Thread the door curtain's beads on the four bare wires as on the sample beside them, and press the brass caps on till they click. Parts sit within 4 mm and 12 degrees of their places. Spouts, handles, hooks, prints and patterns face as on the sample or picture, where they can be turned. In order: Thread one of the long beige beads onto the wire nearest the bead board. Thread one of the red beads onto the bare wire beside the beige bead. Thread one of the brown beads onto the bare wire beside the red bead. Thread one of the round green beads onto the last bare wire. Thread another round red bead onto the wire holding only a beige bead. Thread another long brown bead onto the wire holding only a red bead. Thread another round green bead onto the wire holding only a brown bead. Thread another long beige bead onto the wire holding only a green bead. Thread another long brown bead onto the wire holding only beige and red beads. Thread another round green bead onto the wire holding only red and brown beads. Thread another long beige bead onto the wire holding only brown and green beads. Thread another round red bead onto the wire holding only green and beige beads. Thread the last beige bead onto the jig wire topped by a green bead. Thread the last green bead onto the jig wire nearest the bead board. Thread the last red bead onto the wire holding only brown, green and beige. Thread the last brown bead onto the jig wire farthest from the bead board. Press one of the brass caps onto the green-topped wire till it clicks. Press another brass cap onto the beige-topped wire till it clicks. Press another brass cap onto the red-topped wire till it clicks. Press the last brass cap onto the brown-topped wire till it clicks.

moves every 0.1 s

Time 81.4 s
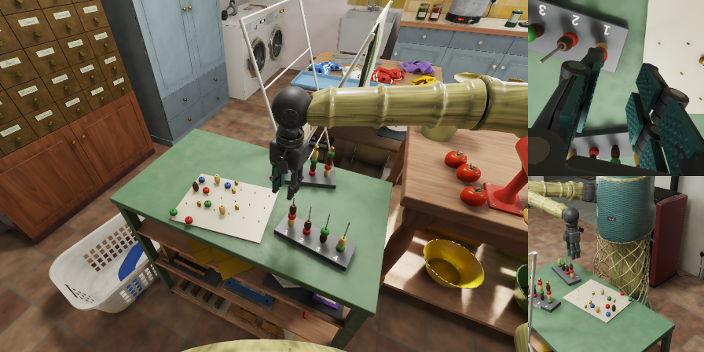C542 R512620373500600500416500555033e626548340 E500543

R445499508e452495528
R445502508e451498526
R445505508e450500524
R446508508e449503522
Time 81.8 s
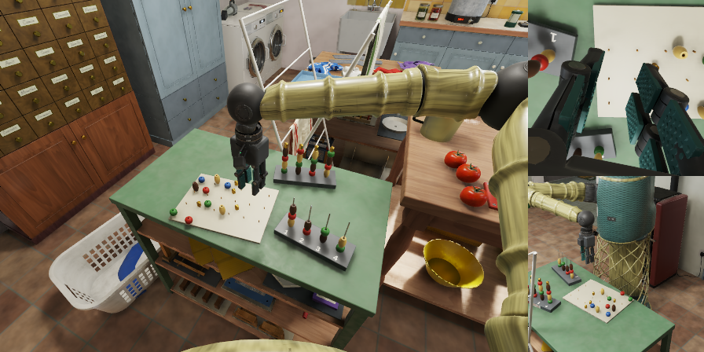C543 R488621377500600499416501555033e604547352 E500543

R446510508e449507520
R445512507
R446513507
R447515508
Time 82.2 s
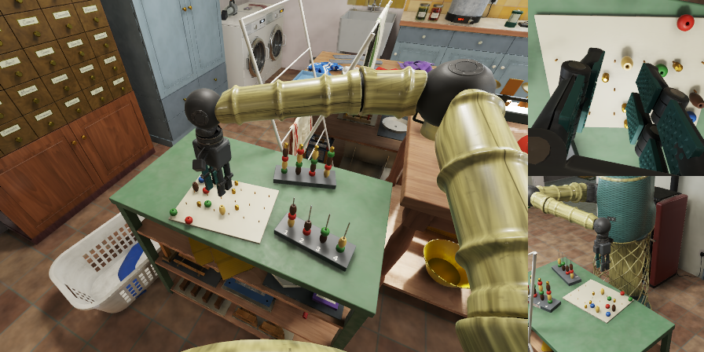C543 R464626380501600499416501555033e581550360 E500543

R448518508
R448520508
R450523507
R452527507
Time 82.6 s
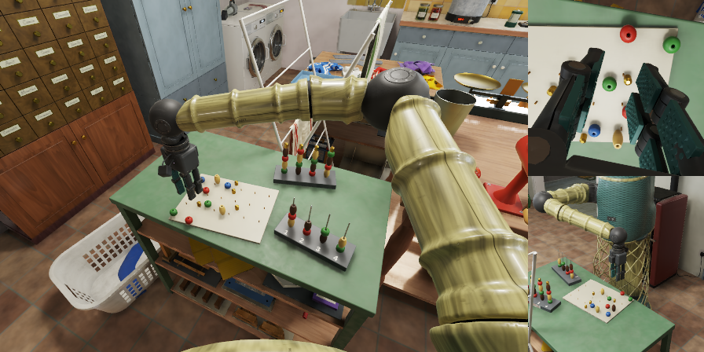C543 R442634384501600499416501555033e558555363 E500543

R456531507
R462534506e462527501
R474530504
R486523503
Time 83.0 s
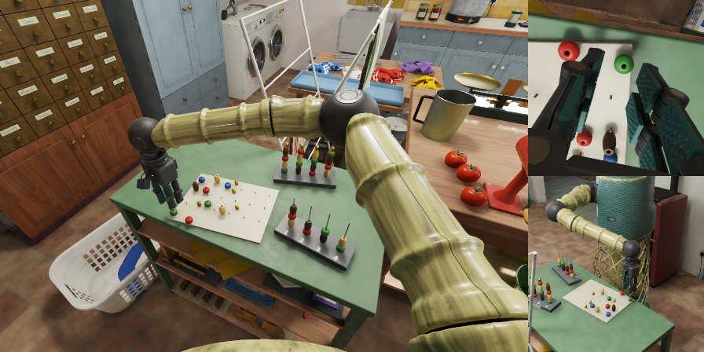C543 R426647386501600499416501555033e541565364 E500543

R495512502
hold
R500500500
hold
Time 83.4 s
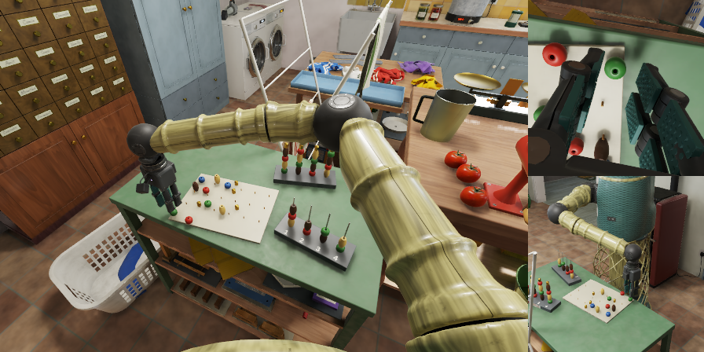C543 R424651386500600500416500555033e539567364 E500543

R500502500
R501511500
R501521500
R500523500
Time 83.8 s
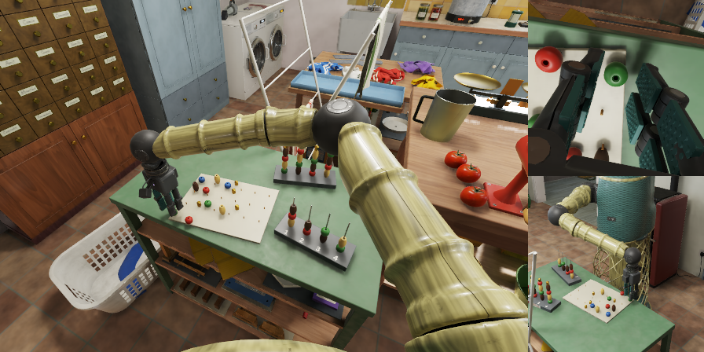C543 R424657386500600499416500555033e539570364 E500543

R500520500501500500500
R500512499
R500505499
hold
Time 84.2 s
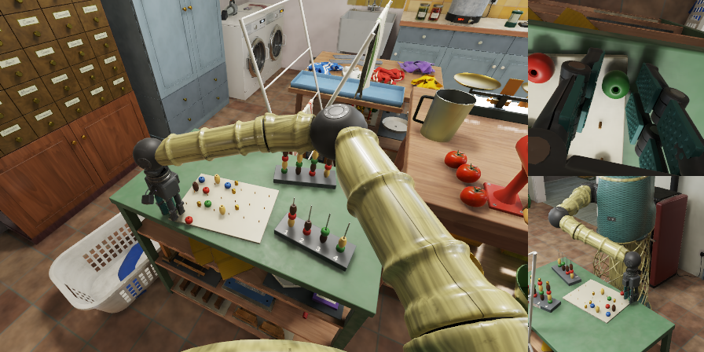C543 R424661386500600500416500555033e538572364 E500543

hold
R499499500500500500484
hold
R500500500
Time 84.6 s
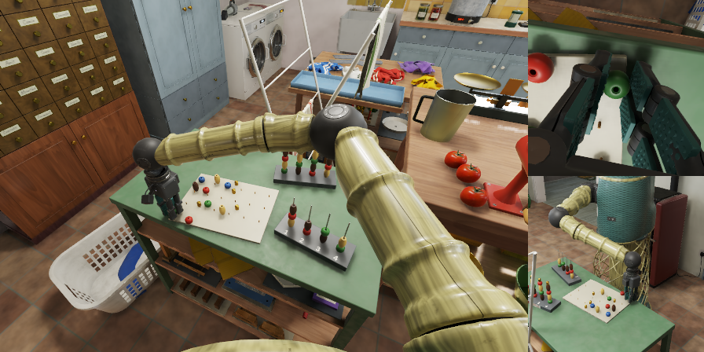C543 R424661386500600500416500555021e538572364 E500543

hold
hold
hold
R501491499
R504482499
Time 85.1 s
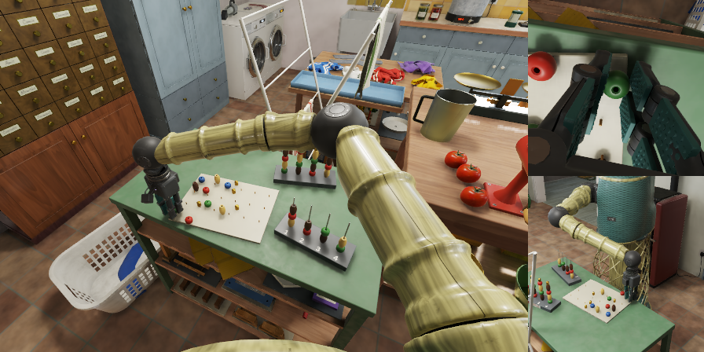C543 R425659386500600500416500555020e539572364 E500543

R516475497
R529472495
R539472493
R545474492
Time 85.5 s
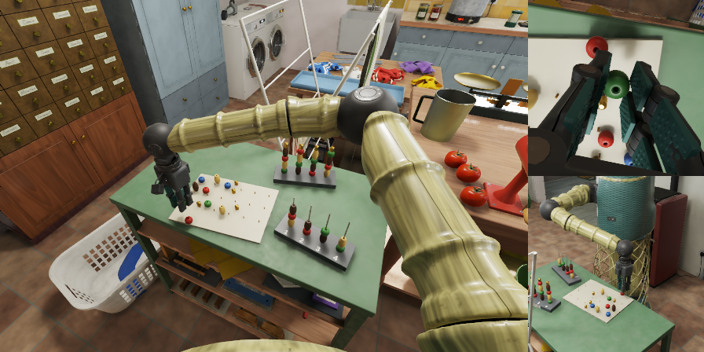C543 R438647384500600501416499555020e551563364 E500543

R547476492
R547477492
R548479491e550486493
R549480491e551489491
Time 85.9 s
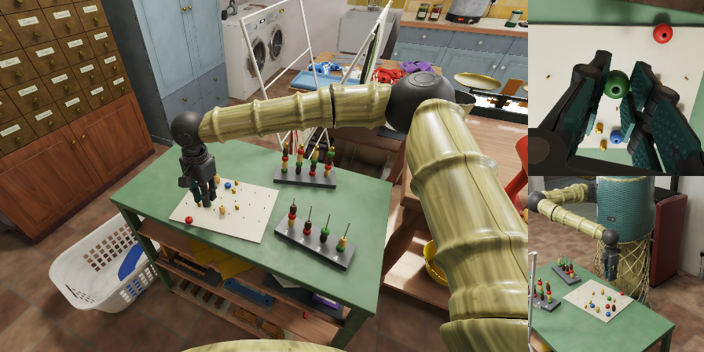C543 R458637380499600501416499555020e572556362 E500543

R550481491
R550483491
R550484491
R550485492
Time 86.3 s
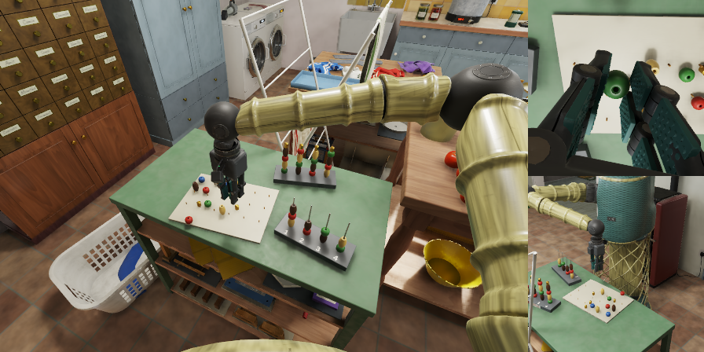C543 R480630376500600501416499555020e594550356 E500543

R551486491e550495480
R551488491
R551489491
R551490491
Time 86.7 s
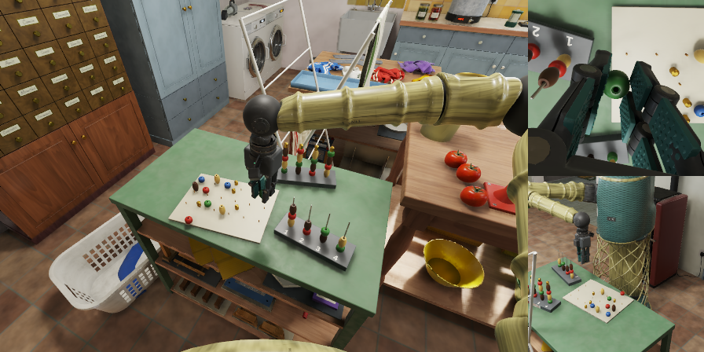C543 R502624372500600501416499555020e615548347 E500543

R552492490e546502472
R552494491
R551498491
R547500492
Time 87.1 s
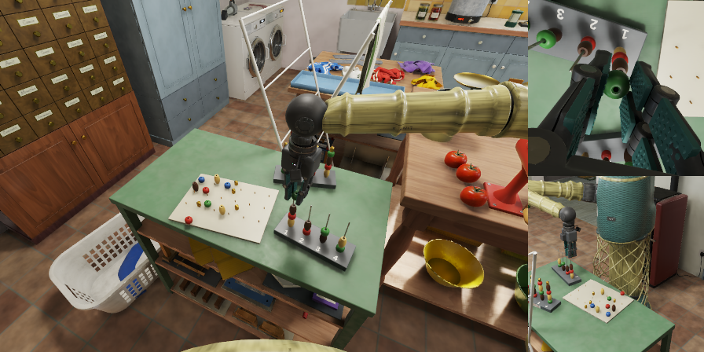C543 R524623368500600501416499555020e635549333 E500543

R536501493
R525502495
R512502498
hold
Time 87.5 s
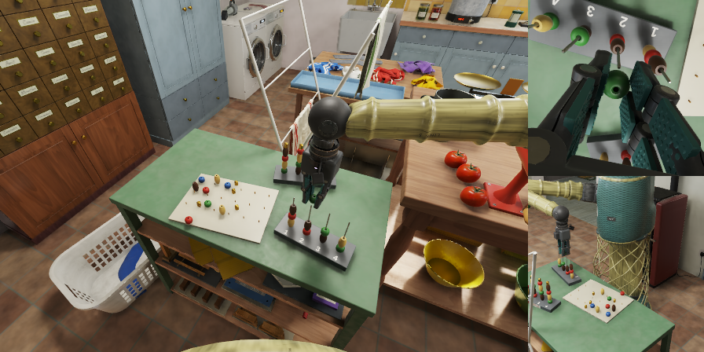C543 R533623367500600501416500555020e645550325 E500543

hold
R497501497
R496502494
R497504495
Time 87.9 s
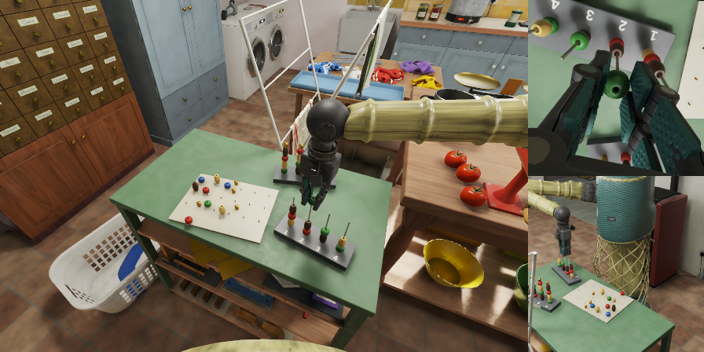C543 R532624365500600501416500555020e644550325 E500543

R498505497
R499508499499500500500e500507502
R499511500e500510503
R499521500
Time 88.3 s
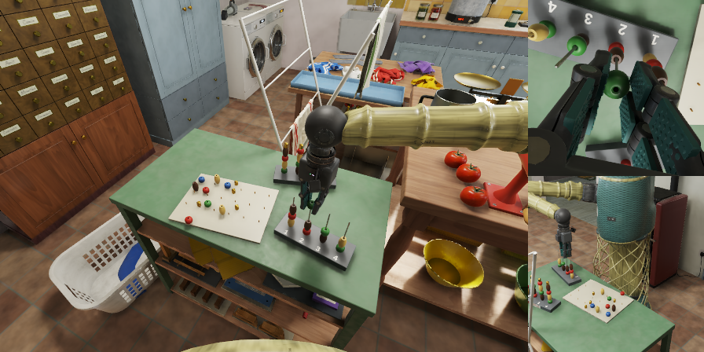C543 R532628365500600500416500555020e644552326 E500543

R500530500
R500531500
R500528500
R500518500
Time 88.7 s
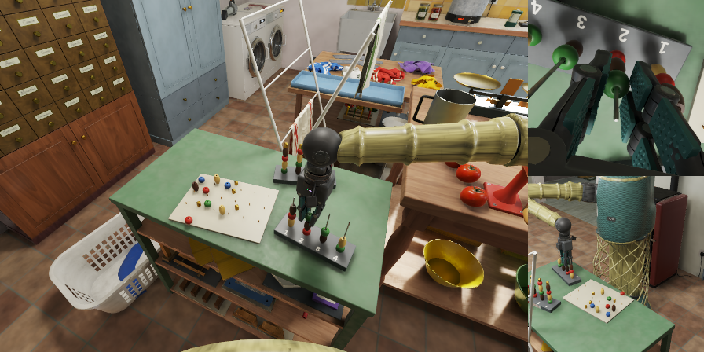C543 R532641365500600500416501555020e643558328 E500543

R500509500501500500513
R500503500
hold
hold
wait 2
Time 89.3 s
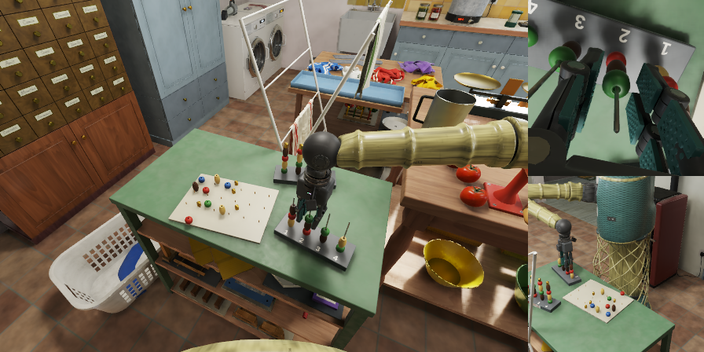C543 R532643365500600500416500555033e643559328 E500543

R499490499
R499478500500500500496
R499464500e504486494
R499456500e502484494
